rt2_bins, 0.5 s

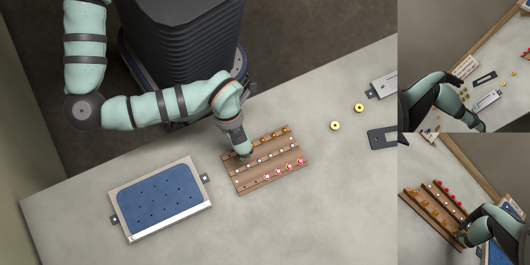R 530 -149 45, 0 0 -100, 99 -16 0, 0, tips 13 30 103, 14 46 103, 5 37 61. L 494 265 295, 0 0 -100, -100 0 0, 81, tips 13 10 103, 18 -89 104, 3 -90 105. Base. Camera 702 -375 1265, -21 13 -97, 54 84 0

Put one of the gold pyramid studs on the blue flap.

0 129 128 124 128 128 128 222 128 128 128 128 128 128 128 128 128 128 128 128 128 128 128 0 128 128 128 128 128 128 128 128 128 128 128 128
